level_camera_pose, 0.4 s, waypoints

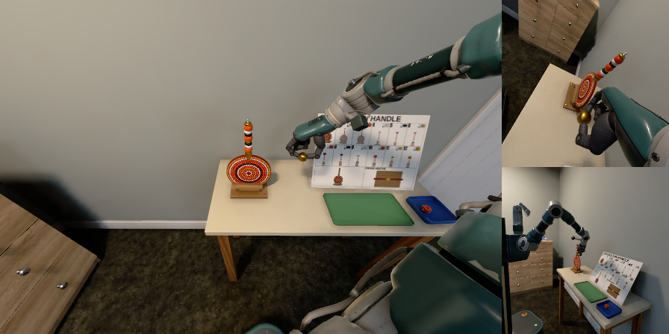R 161 339 417, 1 100 -3, -97 1 26, 11, tips 17 29 107, 17 64 108, 7 45 63, -10 42 56, -22 42 51. Base. Head -25 42. Camera 554, 0 67 74, 100 0 0
R540585354501600497403501526011t500500500i500500500m500500500r500500500l500500500 B500500500 E500500

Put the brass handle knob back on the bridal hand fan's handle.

R525567359501600497403500476000t500505498i501493497r500500501l501500500 E501500
